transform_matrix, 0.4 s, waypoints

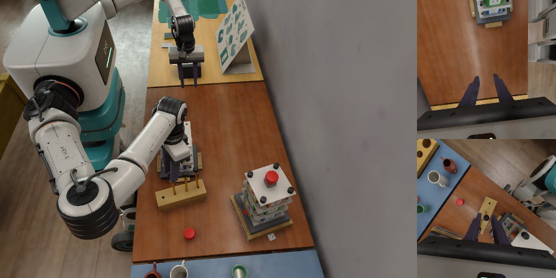R 304 -273 184, -13 -10 -99, -47 88 -3, 30. L 380 150 179, 0 0 -100, -100 1 0, 41. Base. Camera 391 -721 931, 5 61 -79, 100 -9 -1
right matrix: -0.872 -0.474 -0.126 0.304 -0.463 0.880 -0.104 -0.273 0.160 -0.032 -0.987 0.184; gripper: 0.030
left matrix: -0.005 -1.000 -0.001 0.380 -1.000 0.005 0.002 0.150 -0.002 0.001 -1.000 0.179; gripper: 0.041
base: 0.000 0.000 0.000

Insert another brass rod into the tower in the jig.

right matrix: -0.872 -0.474 -0.125 0.304 -0.464 0.880 -0.103 -0.273 0.159 -0.032 -0.987 0.181; gripper: 0.013
left matrix: -0.005 -1.000 -0.001 0.379 -1.000 0.005 0.002 0.150 -0.002 0.001 -1.000 0.180
